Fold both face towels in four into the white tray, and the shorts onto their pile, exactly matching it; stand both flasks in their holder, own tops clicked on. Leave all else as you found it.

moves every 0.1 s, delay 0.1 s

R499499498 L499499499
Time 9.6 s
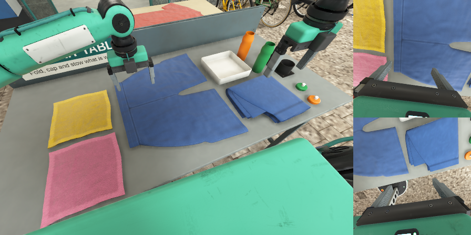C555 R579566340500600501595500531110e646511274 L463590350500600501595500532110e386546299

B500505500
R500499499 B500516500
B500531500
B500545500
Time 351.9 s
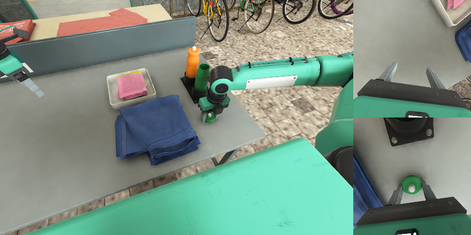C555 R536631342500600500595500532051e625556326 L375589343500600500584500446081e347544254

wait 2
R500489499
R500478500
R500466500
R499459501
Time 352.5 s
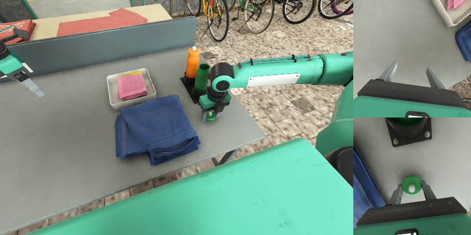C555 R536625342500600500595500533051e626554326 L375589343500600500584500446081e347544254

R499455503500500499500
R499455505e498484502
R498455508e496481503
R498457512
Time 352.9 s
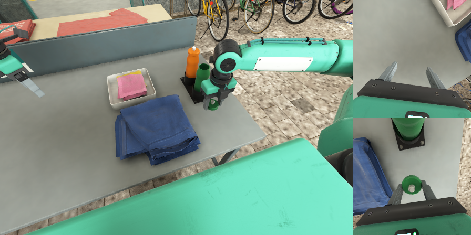C555 R535606344500600500595500533051e626547326 L375589343500600500584500446081e347544254

R497461516
R496465521
R495470528
R493474535
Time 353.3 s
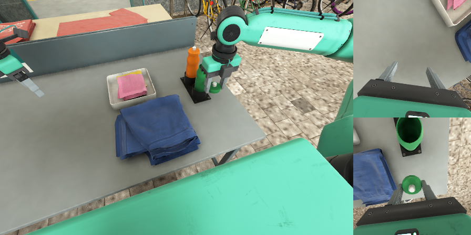C555 R534590352500600500594500533051e623541328 L375589343500600500584500446081e347544254

R492483539
R491492540e479494515
R492500536e482497513
R493503530e484499511
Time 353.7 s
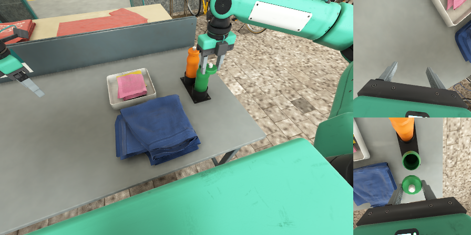C555 R530584369500600499594500533051e615539334 L375589343500600500584500446081e347544254

R495505523
R496504517
R498502508501500500500
R500501502
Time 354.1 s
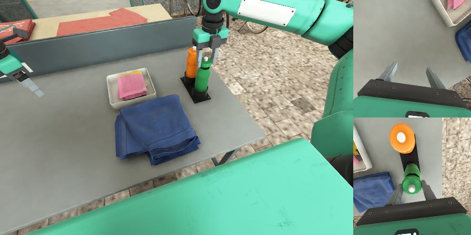C555 R528586378500600499594500533051e611539337 L375589343500600500584500446081e347544254

hold
hold
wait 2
R501500499
R502502499
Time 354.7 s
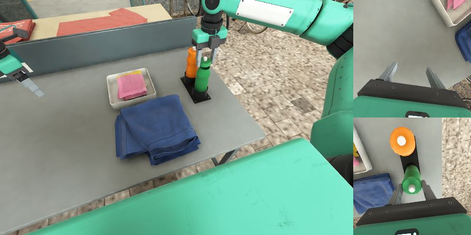C555 R528586378500600500595500533051e611540337 L375589343500600500584500446081e347544254

R502503499
R502502499
R501502499
R500502499
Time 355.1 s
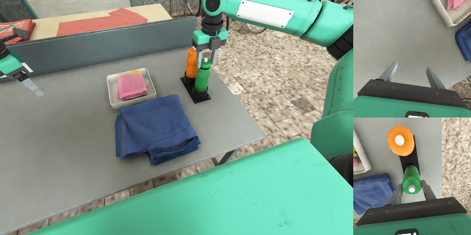C555 R529588378500600500595500533051e612540336 L375589343500600500584500446081e347544254

R500502499
R500502499
R500502499
R501499499
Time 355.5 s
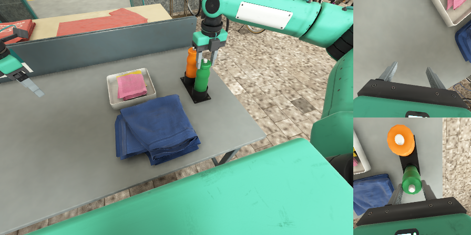C555 R529589378500600500595500533051e612541337 L375589343500600500584500446081e347544254

hold
hold
R500499499
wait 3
R500502499
R500505499
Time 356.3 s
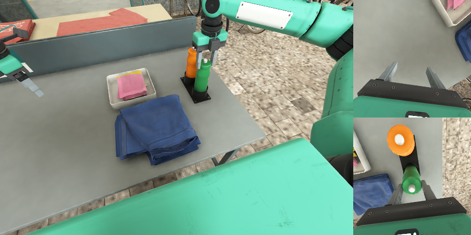C555 R529588378500600500595500533051e612541336 L375589343500600500584500446081e347544254

R501508499
R502509500
R502510500
R502510501
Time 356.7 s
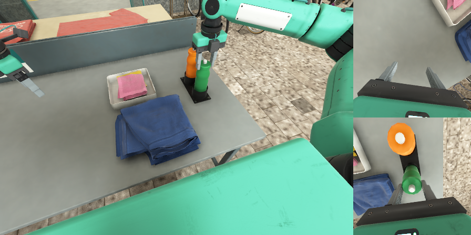C554 R529589379500600500594500533051e612541337 L375589343500600500584500446081e347544255

R501511501
R501512501
hold
R502513501
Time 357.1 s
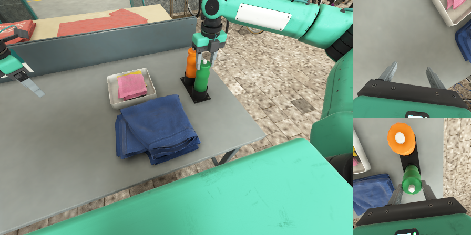C554 R528589379500600500594500533051e612542338 L374589344500600500584500446081e347544255

hold
hold
R502512501
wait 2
R502510501
R502507501
R502504501
R501502500
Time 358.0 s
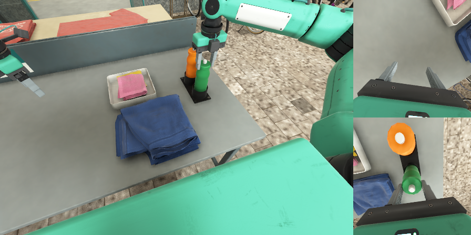C554 R529589379500600499594501533051e612541337 L375589344500600500584500446081e348544255

R501499500
R501496500
R502494499501500500500
R501493499
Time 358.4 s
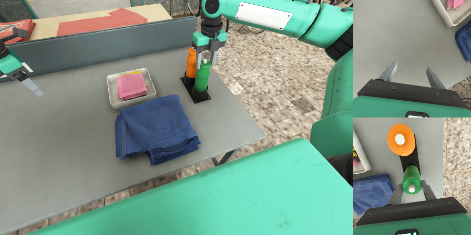C555 R529588378500600499594500533051e612541336 L375589343500600500584500446081e347543254

hold
hold
hold
hold
R500501499
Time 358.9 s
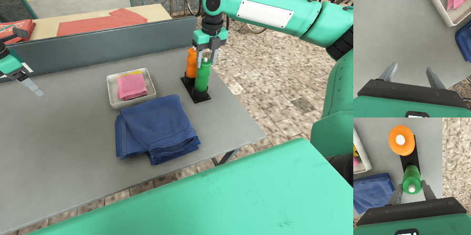C555 R529587378500600499594500533051e612541336 L375589343500600500584500446081e347544254

R499502498
R500503498
R500502499
R500502499
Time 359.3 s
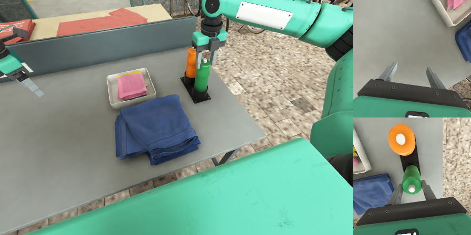C555 R528588378500600500594500533051e612541336 L375589343500600500584500446081e347544254

R500502499
R501503499
R501503499
R500499499
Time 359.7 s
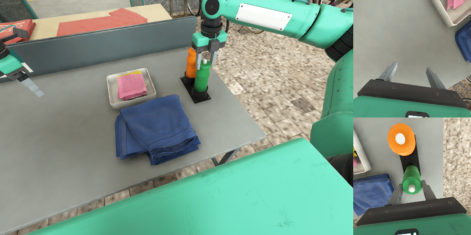C555 R528589378500600500594500533051e612542337 L375589343500600500584500446081e347544254

R500499499
hold
hold
hold
hold
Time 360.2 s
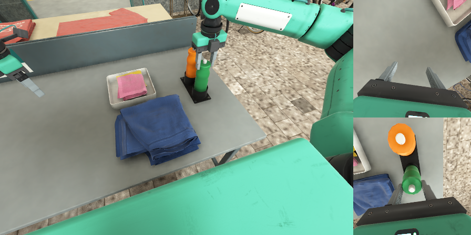C555 R528589378500600500594500533051e612542337 L375589343500600500584500446081e347544254

R500499499500500500530
hold
hold
hold
hold
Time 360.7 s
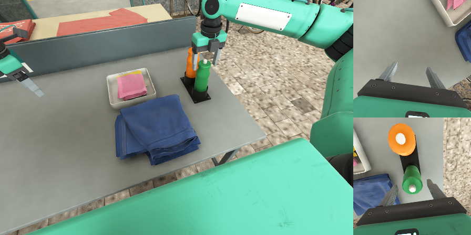C555 R528589378500600500594500533081e612542337 L375589343500600500584500446081e347544254

hold
R501489499
R501478499
R501470498
R503468496
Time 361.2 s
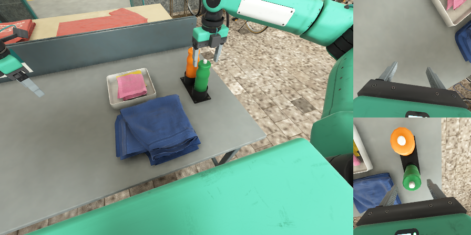C555 R529582378500600500594500533081e611539336 L375589343500600500584500446081e347544254

R513470489
R523475481
R529482476
R530489474e527499479
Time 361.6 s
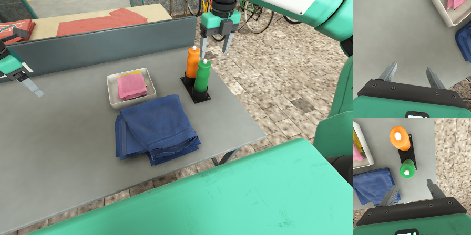C555 R537571371500600500594500533081e619537331 L375589343500600500584500446081e347544254

R530494475
R529496475
R526498477
R523498480
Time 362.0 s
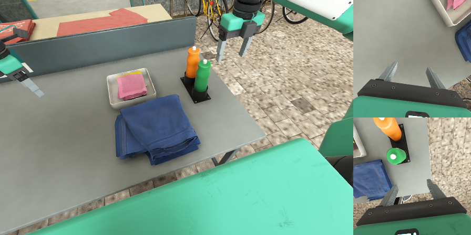C555 R549570361500600501594500533081e630538321 L375589343500600500584500446081e347544254

R518498485
R513499489
R507499494
hold
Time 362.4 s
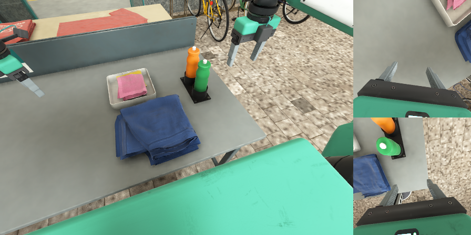C555 R554569357500600500594500533081e634540316 L374589343500600500584500446081e347544254

hold
hold
hold
hold
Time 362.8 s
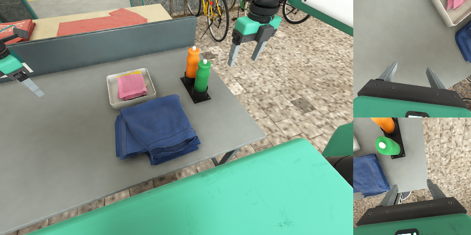C555 R554569357500600500594500533081e634540316 L375589343500600500584500446081e347544254

hold
hold
hold
hold
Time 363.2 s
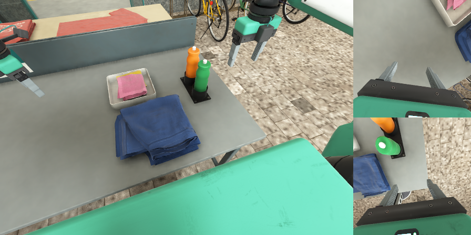C555 R554569357500600500594500533081e634540316 L375589343500600500584500446081e347544254

hold
hold
hold
hold
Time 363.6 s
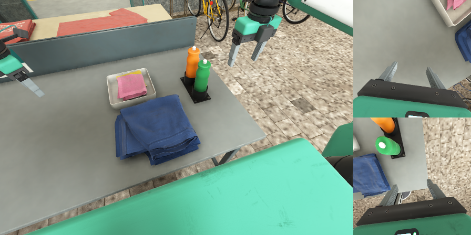C555 R554569357500600500594500533081e634540316 L375589343500600500584500446081e347544254

done
